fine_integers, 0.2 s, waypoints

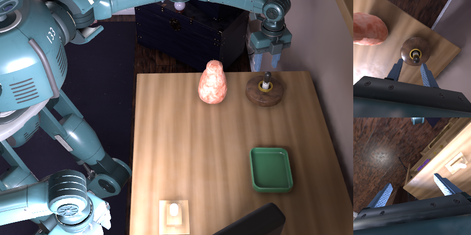R 482 -268 973, 0 0 -100, 0 100 0, 110. L 527 509 890, 2 -1 -100, 65 76 0, 47. Base. Camera 841 -493 1823, -35 55 -76, 84 54 0
48232,-26754,97310,6,31411,1,11000,52734,50862,89005,10739,29280,-116,4693,0,0,0

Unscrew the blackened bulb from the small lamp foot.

48227,-26764,97295,9,31418,5,11000,53803,51697,87880,12648,28768,66,4693,2,4,2
